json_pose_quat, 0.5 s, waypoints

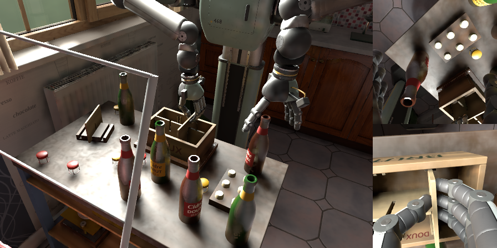R 433 2 133, -1 12 -99, -2 99 12, 0, tips 0 -11 144, 23 7 146, 0 7 147, -23 6 146. L 542 300 276, 1 -1 -100, 72 -70 1, 126, tips 0 76 145, 23 -74 147, 0 -74 147, -23 -74 147. Base. Camera 1217 378 702, -73 -37 -57, -48 87 5
{"right": {"position": [0.433, 0.002, 0.133], "rotation": [0.005, 0.010, -0.998, -0.061], "gripper": 0.000, "thumb": [0.000, -0.011, 0.144], "index": [0.023, 0.007, 0.146], "middle": [0.000, 0.007, 0.147], "ring": [-0.023, 0.006, 0.146]}, "left": {"position": [0.542, 0.300, 0.276], "rotation": [0.003, 0.921, 0.389, 0.002], "gripper": 0.126, "thumb": [0.000, 0.076, 0.145], "index": [0.023, -0.074, 0.147], "middle": [0.000, -0.074, 0.147], "ring": [-0.023, -0.074, 0.147]}, "base": [0.000, 0.000, 0.000]}

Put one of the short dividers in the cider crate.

{"right": {"position": [0.433, 0.002, 0.103], "rotation": [0.003, 0.006, -0.998, -0.059], "thumb": [0.000, 0.020, 0.125], "index": [0.023, -0.009, 0.138], "middle": [0.000, -0.011, 0.138], "ring": [-0.023, -0.011, 0.137]}, "left": {"position": [0.542, 0.299, 0.277]}, "base": [0.000, 0.000, -0.001]}
